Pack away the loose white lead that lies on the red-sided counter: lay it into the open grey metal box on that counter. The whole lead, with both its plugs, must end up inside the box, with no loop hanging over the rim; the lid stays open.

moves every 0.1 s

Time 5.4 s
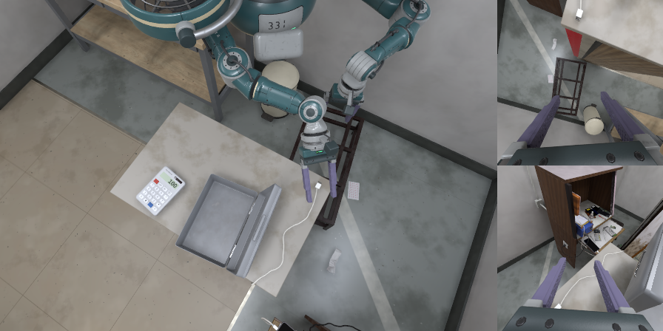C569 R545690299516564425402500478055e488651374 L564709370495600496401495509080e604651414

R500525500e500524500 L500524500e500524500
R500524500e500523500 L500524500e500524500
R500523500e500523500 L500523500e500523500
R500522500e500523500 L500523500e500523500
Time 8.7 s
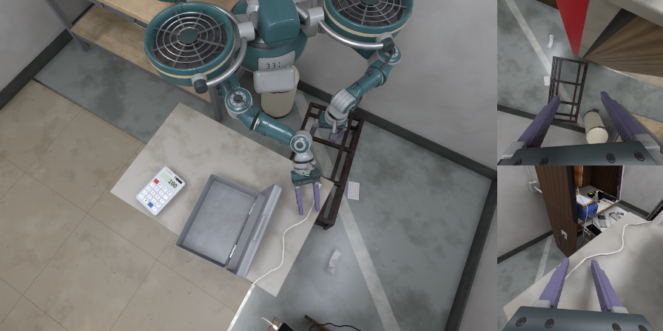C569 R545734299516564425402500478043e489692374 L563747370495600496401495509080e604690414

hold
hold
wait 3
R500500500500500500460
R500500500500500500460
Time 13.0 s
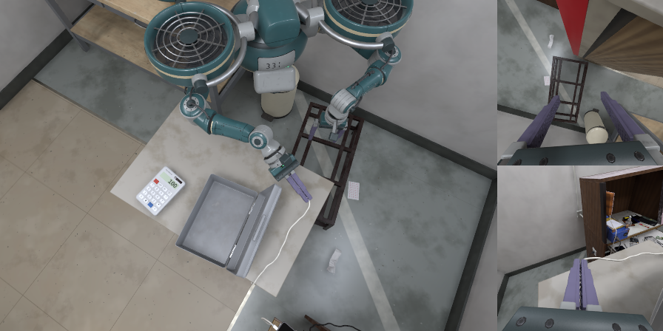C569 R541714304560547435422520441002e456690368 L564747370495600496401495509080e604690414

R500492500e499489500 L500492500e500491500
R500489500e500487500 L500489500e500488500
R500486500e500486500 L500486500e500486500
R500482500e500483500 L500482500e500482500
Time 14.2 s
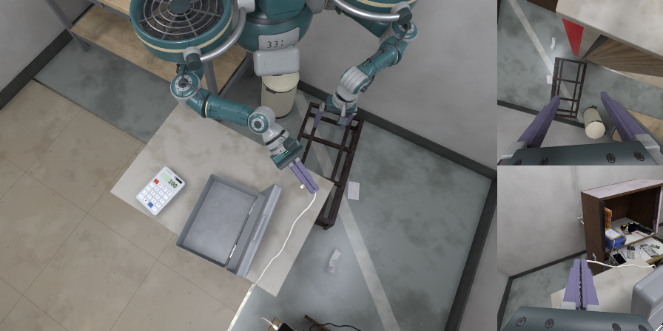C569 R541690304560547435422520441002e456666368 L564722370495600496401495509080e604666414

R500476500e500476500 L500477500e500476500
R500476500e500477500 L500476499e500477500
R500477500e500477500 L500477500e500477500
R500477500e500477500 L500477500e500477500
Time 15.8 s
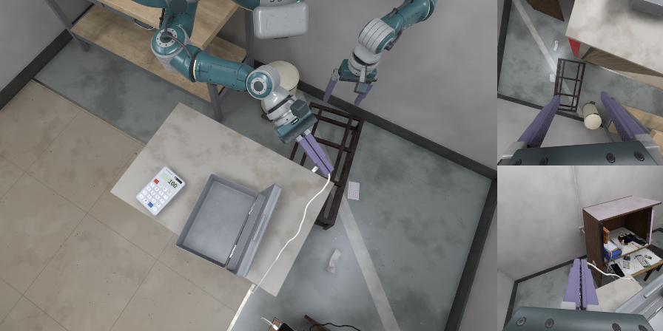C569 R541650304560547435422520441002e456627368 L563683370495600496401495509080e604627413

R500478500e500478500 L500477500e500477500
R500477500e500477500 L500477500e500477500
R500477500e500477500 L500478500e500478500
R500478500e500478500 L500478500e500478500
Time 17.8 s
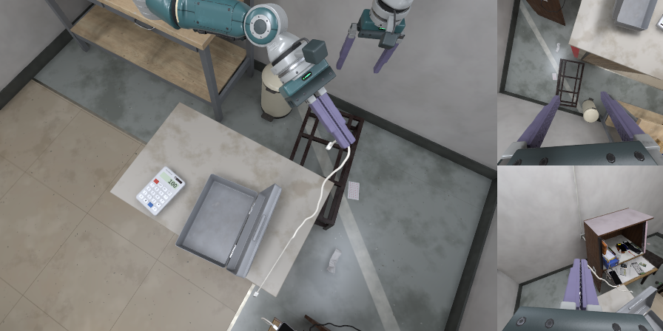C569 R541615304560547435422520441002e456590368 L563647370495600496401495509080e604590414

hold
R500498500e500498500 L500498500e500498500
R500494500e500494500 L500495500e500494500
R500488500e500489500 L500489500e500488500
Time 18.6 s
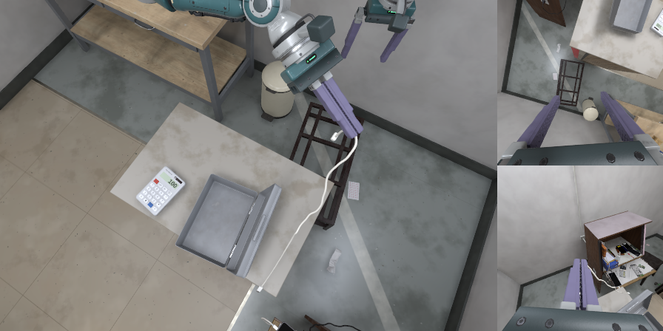C569 R541604304560547435422520441002e456581368 L564636370495600496401495509080e604581414

R500478500e500478500 L500479500e500478500
R500478500e500478500 L500479500e500478500
R500479500e500479500 L500479500e500478500
R500478500e500478500 L500478500e500478500
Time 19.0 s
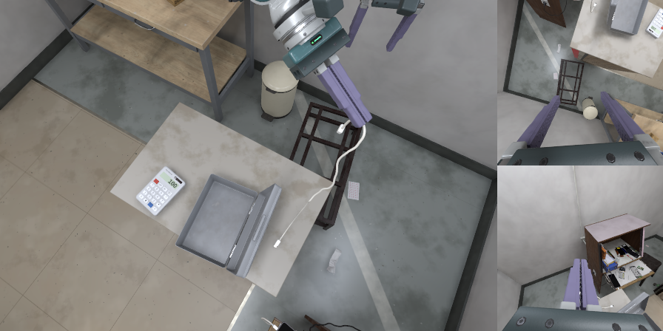C569 R541596304560547435422520441002e456572368 L564629370495600496401495509080e604572414

R500478500e500478500 L500477500e500478500
R500478500e500478500 L500478500e500478500
R500478500e500478500 L500479500e500478500
R500478500e500478500 L500478500e500478500
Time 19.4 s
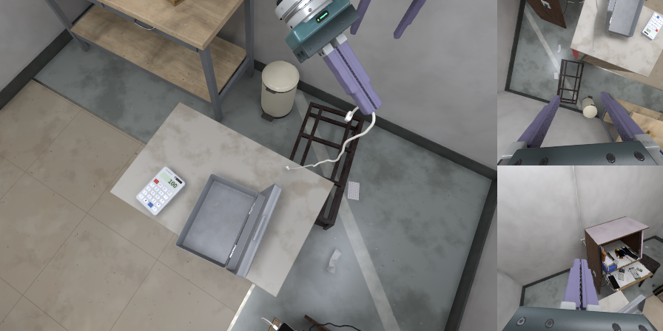C569 R541586304560547435422520441002e456563368 L564618370495600496401495509080e604563414

R500478500e500478500 L500478500e500478500
R500478500e500478500 L500478500e500478500
R500478500e500478500 L500478500e500478500
R500480500e500479500 L500480500e500479500
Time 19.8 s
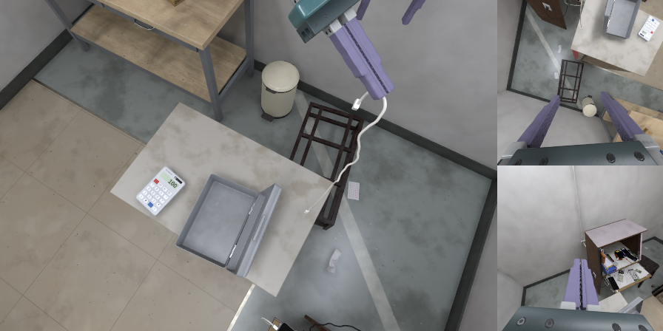C569 R541576304560547435422520441002e456554368 L564609370495600496401495509080e604554414

R500484499e500482500 L500485500e500481501
R500491499e500488500 L500491500e499487500
hold
R500500501
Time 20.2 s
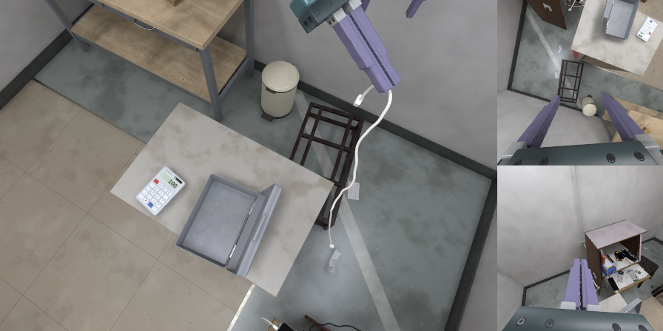C569 R541574304560547435422520441002e456549368 L564606370495600496401495509080e604548414

L500499500
hold
hold
hold
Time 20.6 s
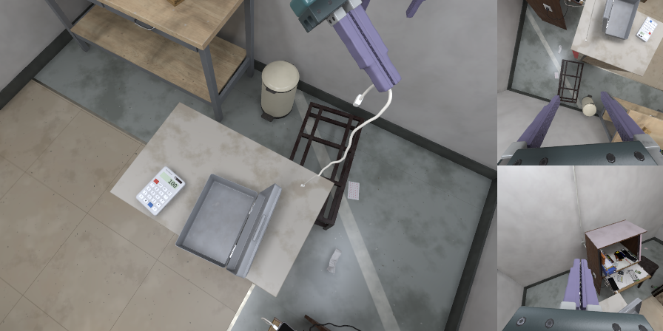C569 R541573304560547435422520441002e456549368 L564606370495600496401495509080e604548414

hold
hold
hold
hold
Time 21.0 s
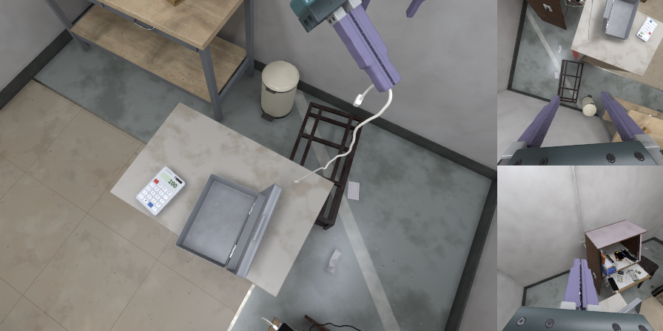C569 R541573304560547435422520441002e456549368 L564606370495600496401495509080e604548414

hold
hold
hold
hold
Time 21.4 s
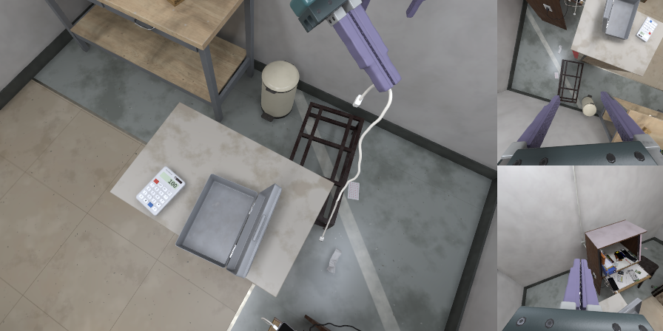C569 R541573304560547435422520441002e456549368 L564606370495600496401495509080e604548414

hold
hold
hold
hold
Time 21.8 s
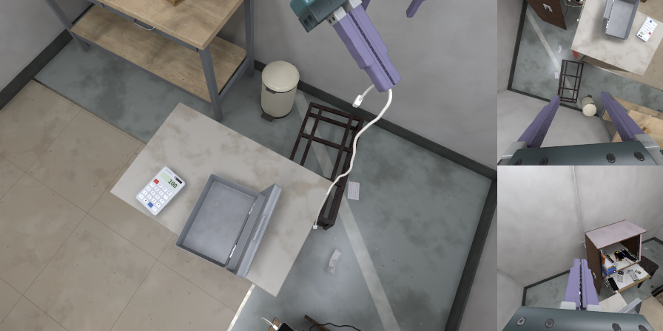C569 R541573304560547435422520441002e456549368 L564606370495600496401495509080e604548414

hold
hold
hold
hold
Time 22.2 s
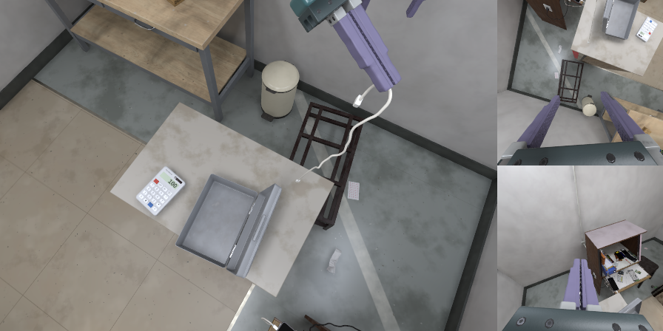C569 R541573304560547435422520441002e456549368 L564606370495600496401495509080e604548414

hold
hold
hold
hold
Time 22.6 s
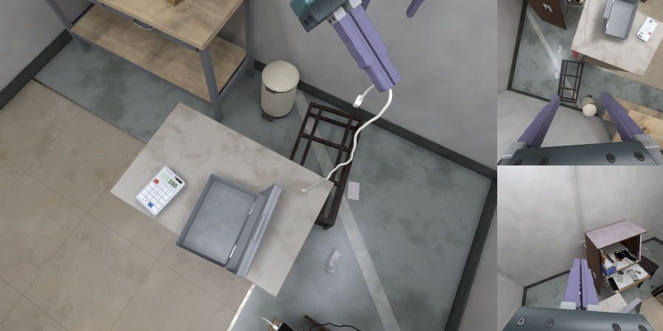C569 R541573304560547435422520441002e456549368 L564606370495600496401495509080e604548414

hold
hold
hold
hold
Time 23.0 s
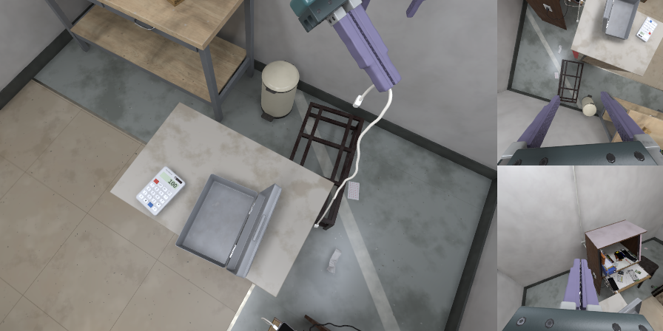C569 R541573304560547435422520441002e456549368 L564606370495600496401495509080e604548414

hold
hold
hold
hold
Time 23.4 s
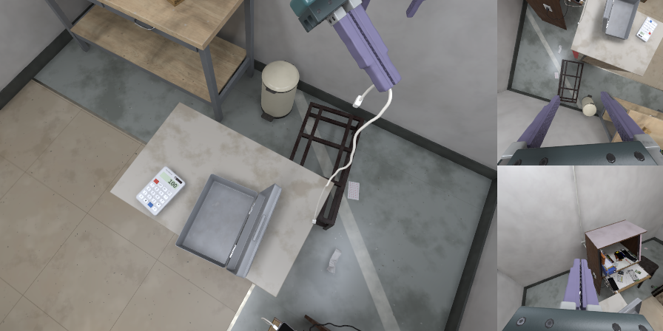C569 R541573304560547435422520441002e456549368 L564606370495600496401495509080e604548414

hold
hold
hold
hold
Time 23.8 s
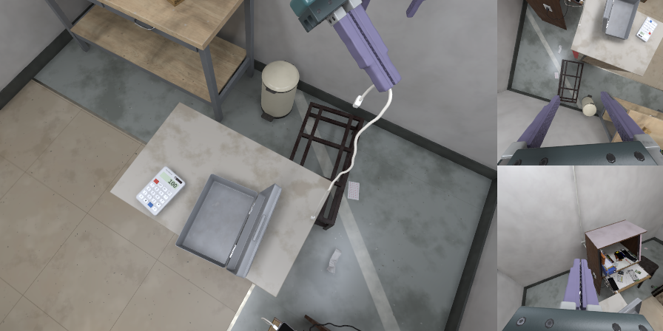C569 R541573304560547435422520441002e456549368 L564606370495600496401495509080e604548414

hold
hold
hold
hold
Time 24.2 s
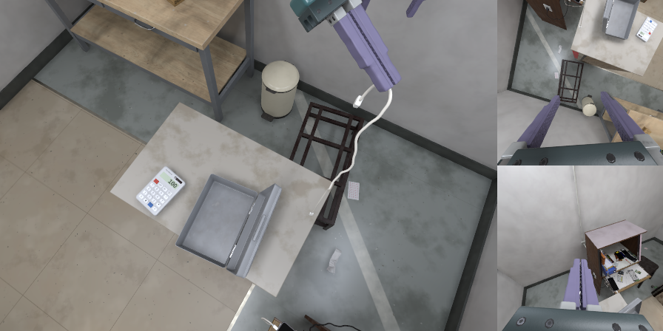C569 R541573304560547435422520441002e456549368 L564606370495600496401495509080e604548414

hold
hold
hold
hold
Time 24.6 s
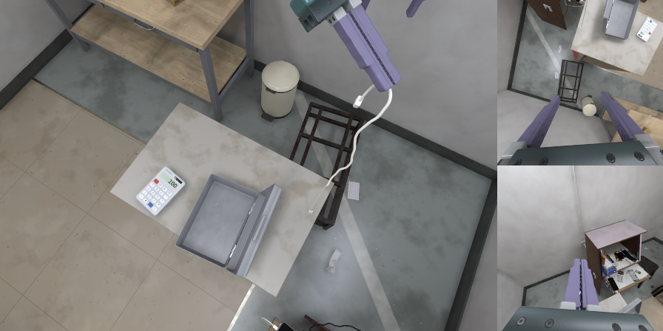C569 R541573304560547435422520441002e456549368 L564606370495600496401495509080e604548414

hold
hold
hold
hold
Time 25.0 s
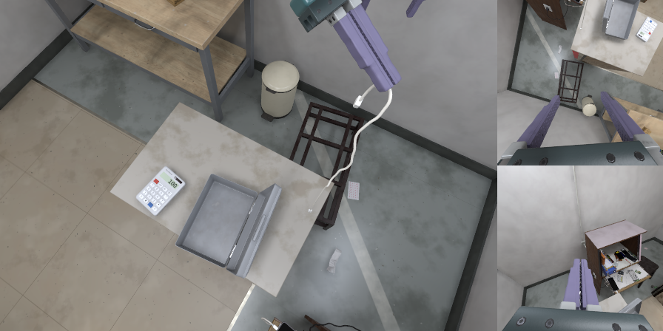C569 R541573304560547435422520441002e456549368 L564606370495600496401495509080e604548414

hold
hold
hold
hold
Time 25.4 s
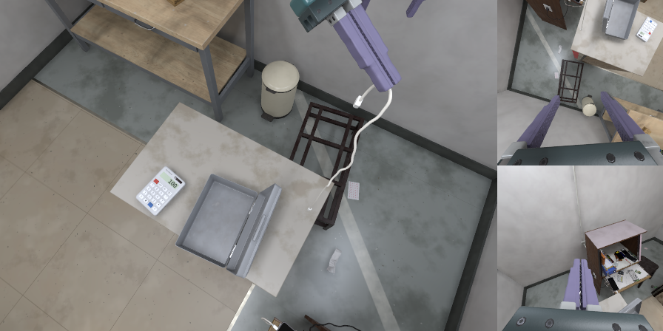C569 R541573304560547435422520441002e456549368 L564606370495600496401495509080e604548414

hold
R499497501
R498493503500499499500
R496487506
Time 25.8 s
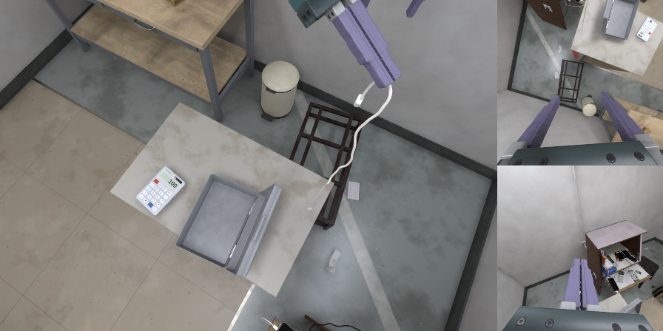C569 R541571305561546436422521441002e455548368 L564606370495600496401495509080e604548414

R494484509501498498500
R491483512502498498500
R489483516502497498500
R486487520502497497500
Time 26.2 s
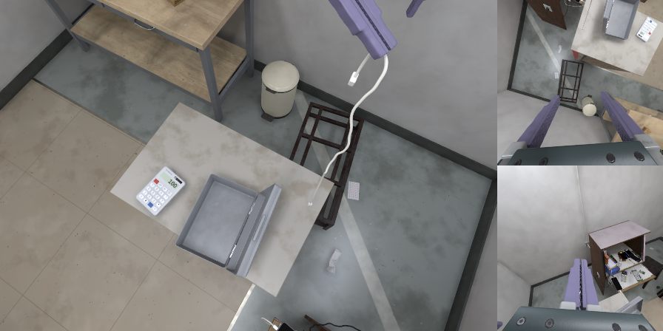C569 R537564311565546439425524439002e449546369 L564606370495600496401495509080e604548414

R483492523503497497500
R479495525503497496500
R476497527503498496500
R472500526504498496500
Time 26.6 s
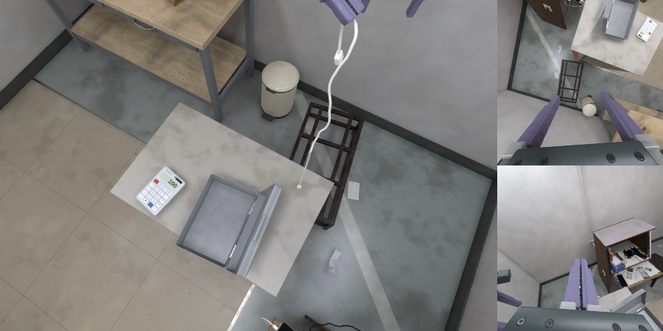C569 R528562321569544442428531438002e437546374 L564606370495600496401495509080e604548414

R468500524504499496500e463498522
R463501521504500495500e462496527
R461500518504502495500
R459501512505503496500
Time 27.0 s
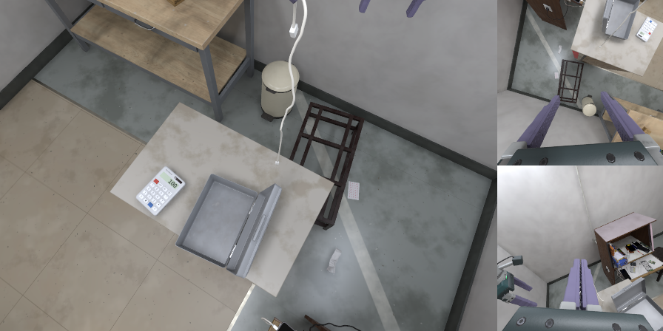C569 R512562330571543444430539440002e422545384 L564606370495600496401495509080e604548414

R458501505504504496500
R457501497503505496500
R458500490503507497500
R457500482503508497500
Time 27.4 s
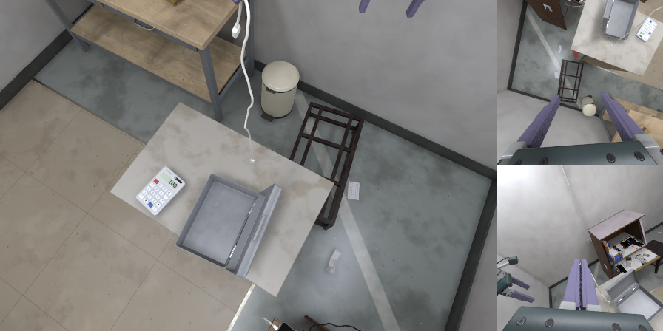C569 R495562328568542440427545448002e411543397 L564606370495600496401495509080e604548414

R457500476503508497500
R458500468502509497500
R459500462502509498500
R462501459502509498500
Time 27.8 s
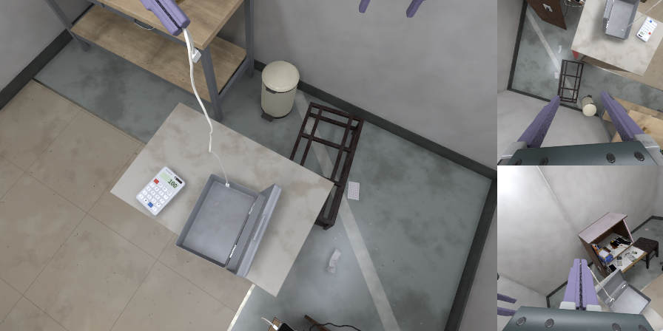C569 R478563314562542434423549459001e409542401 L564606370495600496401495509080e604548414

R464500458501508498500
R467500458501508498500
R470500460501507499500
R475500464500506499500
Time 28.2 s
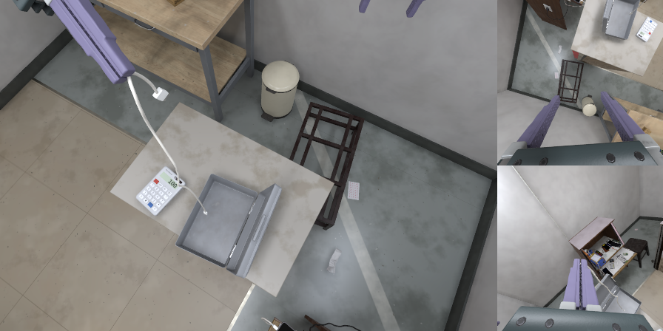C569 R465562298557541429421552467001e413544394 L564606370495600496401495509080e604548414

R478500467500505499500
R481500471500504499500
R484500475501504500500
R487500479501503500500
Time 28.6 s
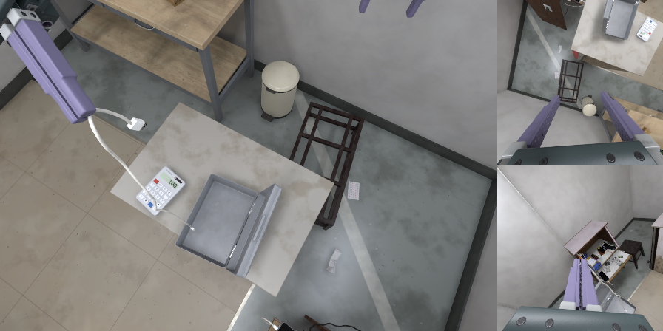C569 R457563286553541426420553472001e419545387 L564606370495600496401495509080e604548414

R490502483501503500500
R494510488503504499500
R498521494506505499500
R506533501510506499500
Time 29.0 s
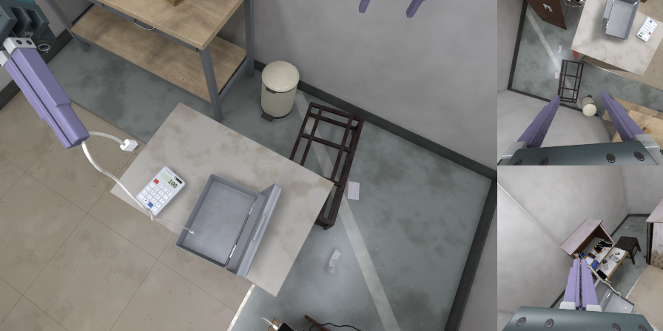C569 R455568282550545426420556480001e424546382 L564606370495600496401495509080e604548414

R514540509512507498500e496502503
R522541516513506498500
R526538521512505498500
R532533524511503499500
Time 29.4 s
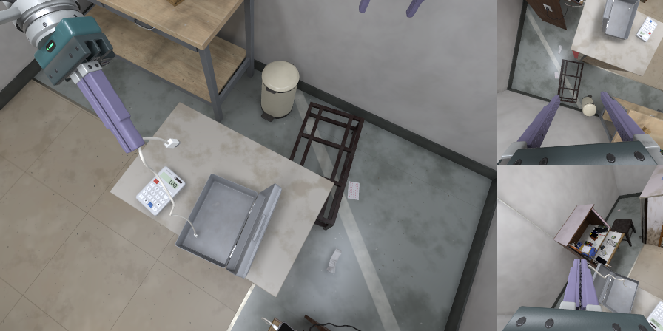C569 R463583288546555430420560495001e422547384 L564606370495600496401495509080e604548414

R535530527511502499500
R536526528511501499500
R537523529510499499500
R539520529509498499500
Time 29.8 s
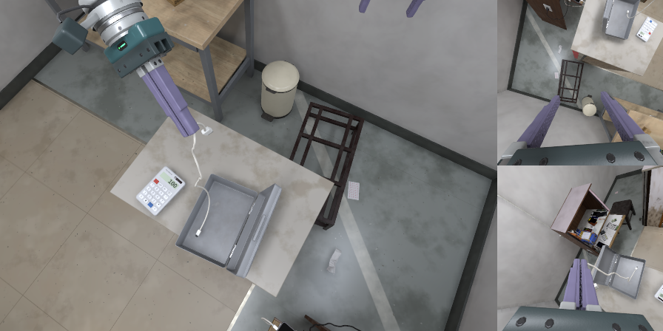C569 R479595300546565439421561505001e422547384 L564606370495600496401495509080e604548414

R540519530508497500500
R541517530508497500500
R540516531507496500500
R540515531507495500500
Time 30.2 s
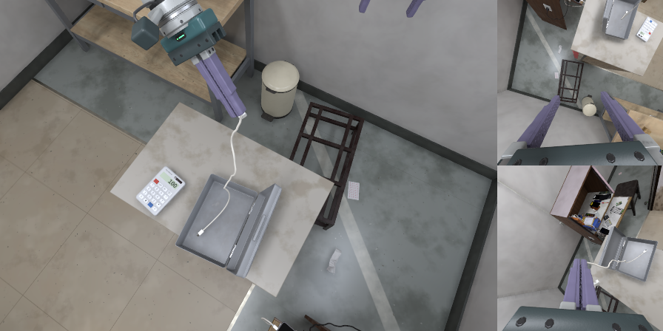C569 R494601311548570447420560507001e426549381 L564606370495600496401495509080e604548414

R539513530506495501500e516503489
R534510526505495501500
R526507520504496501500
R515505512
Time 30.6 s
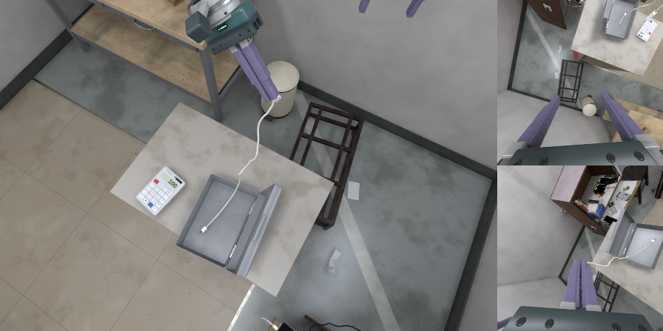C569 R508606322550574455419558506001e432551377 L564606370495600496401495509080e604548414

R507502505501499500500
hold
hold
hold
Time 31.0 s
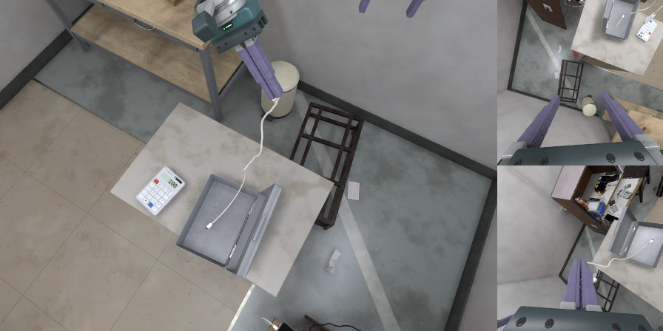C569 R510606323551574457419558506001e432551377 L564606370495600496401495509080e604548414

hold
hold
hold
hold
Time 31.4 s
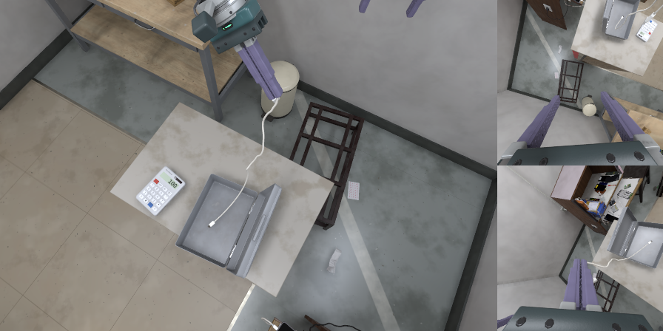C569 R510606323551574457419558506001e432551377 L564606370495600496401495509080e604548414

hold
hold
hold
hold
hold
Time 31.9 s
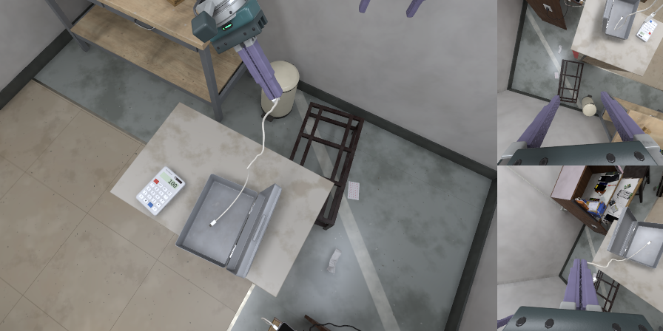C569 R510606323551574457419558506001e432551377 L564606370495600496401495509080e604548414

hold
R500502500e500501500 L500502500e500504500
R500506500e500505500 L500506500e500507500
R500510500e500510500 L500510500e500511500
R500514500e500514500 L500514500e500514500
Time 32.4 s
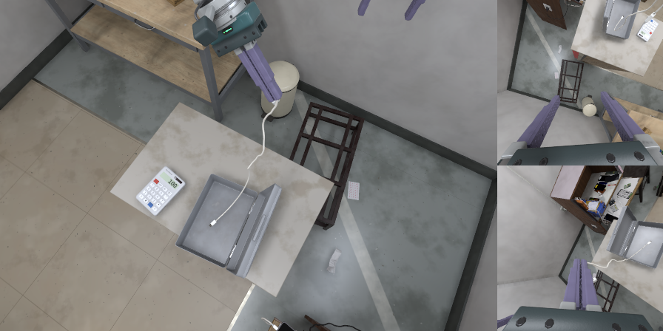C569 R510608323551574457419558506001e432553377 L564608370495600496401495509080e604551414

R500517500e500517500 L500517500e500517500
R500521500e500520500 L500521500e500520500
R500524500e500523500 L500525500e500523500
R500527500e500525500 L500528500e500525500
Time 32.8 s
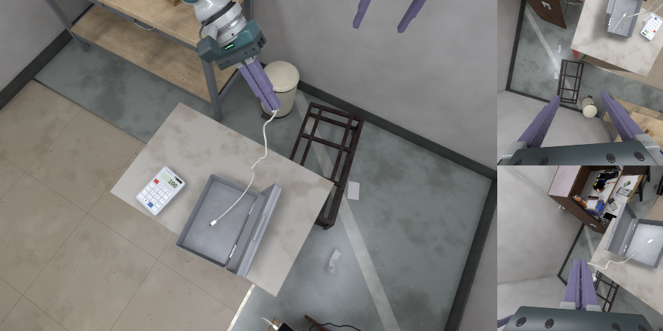C569 R510616323551575457419558506001e433561377 L564615370495600496401495509080e604559414

R500526500e500525500 L500526500e500525500
R500524500e500524500 L500524500e500524500
R501523500e500523500 L500523500e500524500
R500522500e500523500 L500523500e500523500
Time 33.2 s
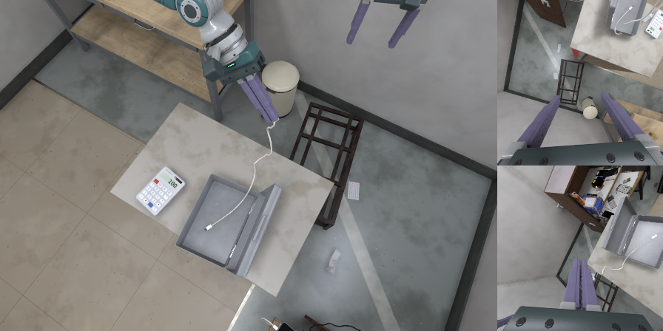C569 R510627323551574457419558506001e433572377 L564627370495600496401495509080e604569414

R500522500e500523500 L500522500e500522500
R500523500e500523500 L500522500e500522500
R500523500e500523500 L500523500e500523500
R500524500e500523500 L500524500e500524500
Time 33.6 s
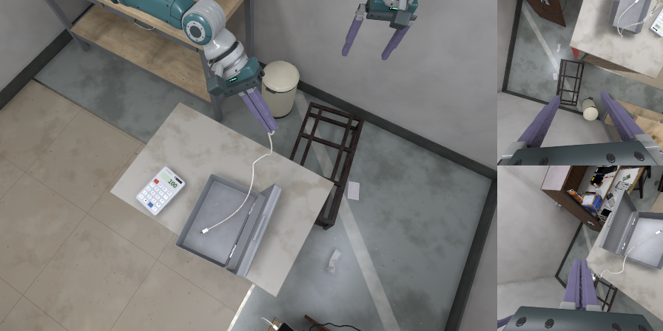C569 R510637323551575457419558506001e433581377 L564637370495600496401495509080e604578414

R500522500e500522500 L500522500e500523500
R500522500e500522500 L500522500e500522500
R500521500e500522500 L500522500e500522500
R500521501e500522500 L500521500e500522500
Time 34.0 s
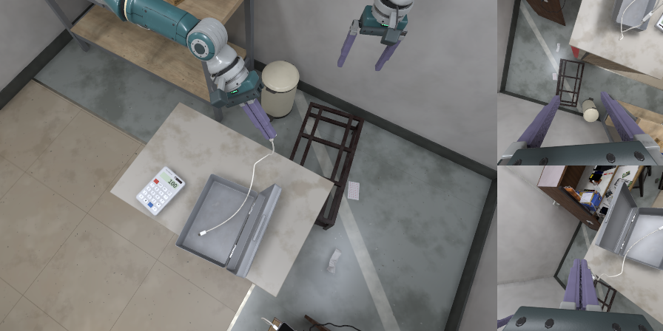C569 R510645323551574457419558506001e433590377 L564645370495600496401495509080e604588414

R500522500e500522500 L500522500e500522500
R500522500e500522500 L500522500e500522500
R500522500e500522500 L500521500e500521500
R500521500e500521500 L500520500e500521500
